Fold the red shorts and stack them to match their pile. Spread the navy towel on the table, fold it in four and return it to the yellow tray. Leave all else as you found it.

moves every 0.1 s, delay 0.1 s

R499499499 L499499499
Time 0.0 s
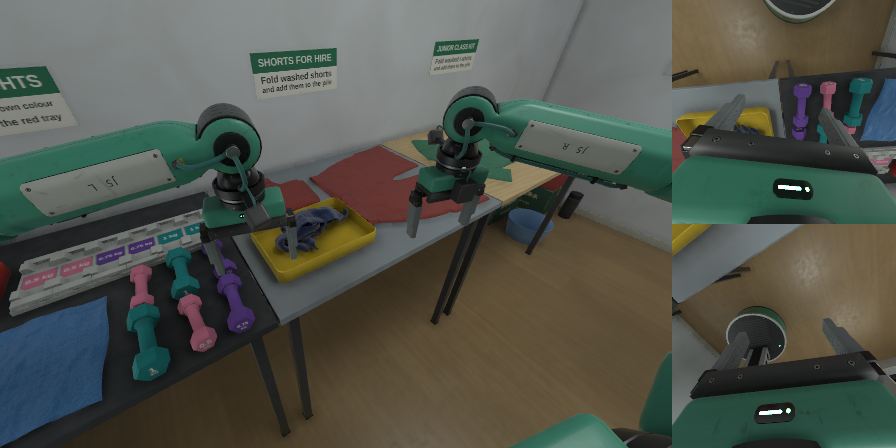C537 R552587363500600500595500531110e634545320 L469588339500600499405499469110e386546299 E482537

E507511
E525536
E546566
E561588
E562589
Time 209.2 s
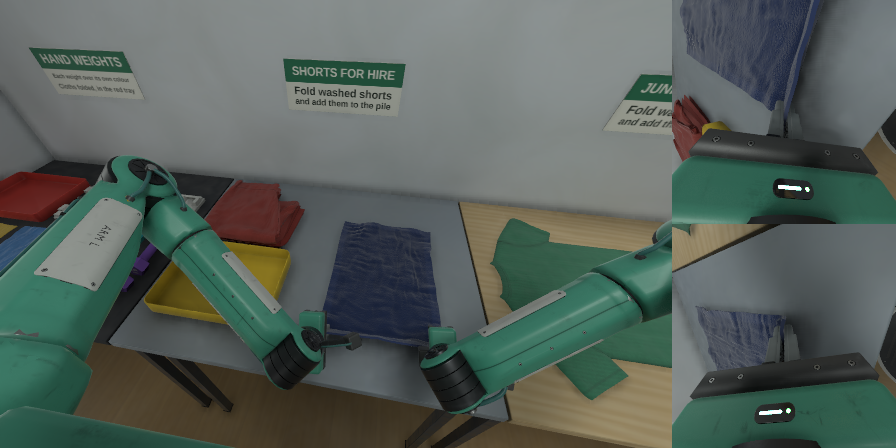C543 R559661320525580555500556417003e623569310 L496661330521578558497560420003e419570345 E509543

hold
hold
R502502497 L496501498
R502503496500500499512 L496502496501499500512
R502502496 L496501496
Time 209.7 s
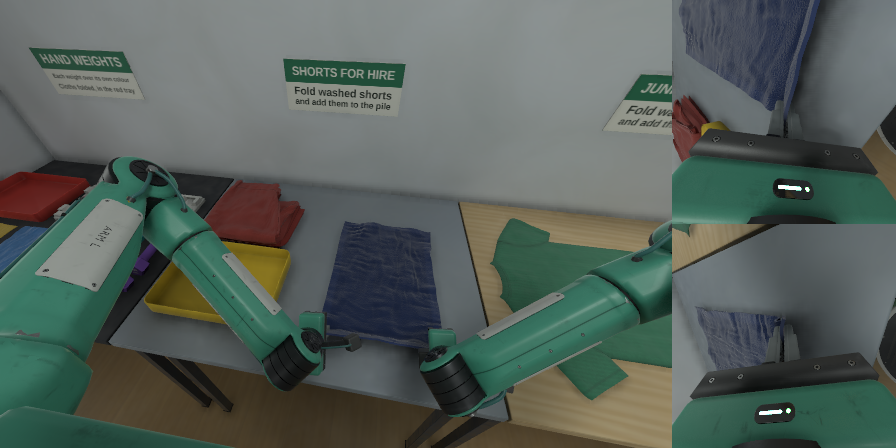C543 R559662320525580555500557418004e622569310 L496662330521578558497560420003e420571345 E509543

R501499497500500500516 L498497497500500500519
R499496497 L500495498
R499495498500500500504 L500495498500500500504
R499495498 L500496498
R499497497 L499497496
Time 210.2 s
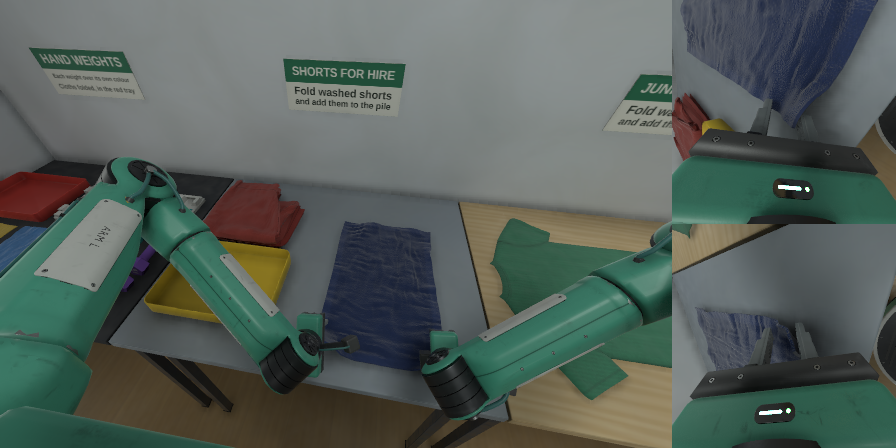C543 R560661319526580554500556417034e623569309 L495661329521578559497561420034e419571345 E509543

R499498492 L499498492
R498498488499500500504 L498499488499500500503
R497498485e497502502 L498498485e504501502
R497498485499501501500e497502502 L498497485498501501500
R498497486498501501500 L498497486498501501500
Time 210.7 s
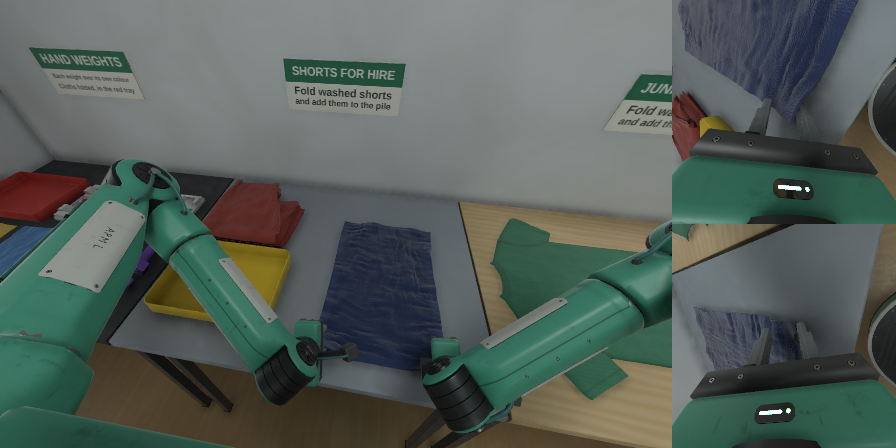C543 R559660314525581554500555417038e622570310 L494660324521579558497560420037e420572345 E509543

R498495488497501501505 L498495488498500500505
R498491489496500502500 L498491489496500500500
R498487491495501502500 L499486491494501501503
R499483493494501503500 L500482493494501502500
R499480495494501503504 L500480494494501502500
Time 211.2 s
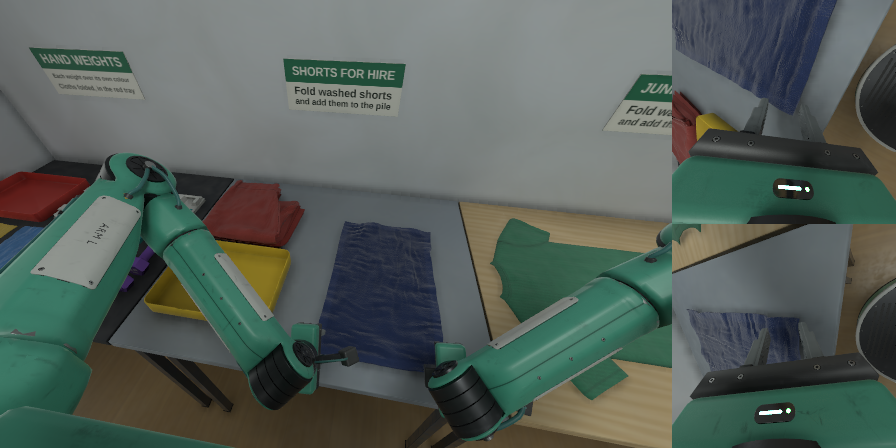C543 R558656308524585547496549413043e624568309 L493655319520583551495553415045e420569345 E509543

R499479499494501504500 L500480499493501502500
R500480503494501504503 L500480504493501502504e489469497
R501481509494501504500 L501480509494501502500e490469496
R502481514495501504500 L502480513494501502503e486469495
R503481518495501504500 L503481518493501502500e486470493
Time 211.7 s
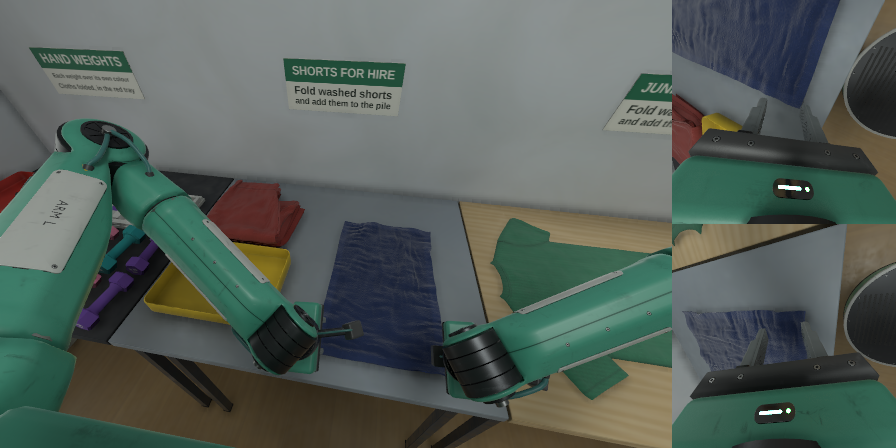C543 R558645311518591537492539408050e631557303 L493645321517590541492543410052e415555344 E509543

R503483520494500505505 L503483520493501502500e488473492
R503486521494500505500 L504486521493501502500e491478493
R503490521494501504500 L504490522493500502504e491482495
R503494521495501504500 L504493522494500501500e494488496
R502497521496500504503 L503497521495501501500e498493497
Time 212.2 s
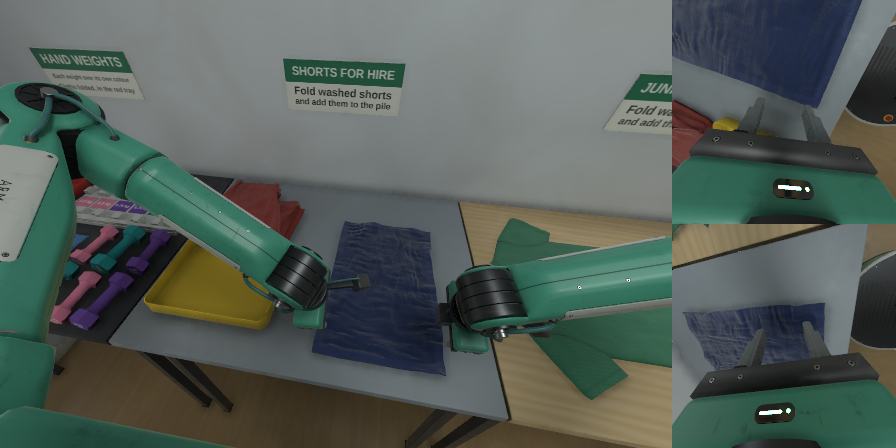C543 R560638322511596527487528405055e638547295 L496638332514595528489530405056e409542341 E509543

R503498520496500503500e502496497 L503499519495501501500e499496499
R503498519496500503500e500496499 L503499519496500501503e500497500
R503499520496500503500 L502498520496500501500
R503499520497500503503 L503499520496501501500
R503499520497500503500 L503499521496501501500
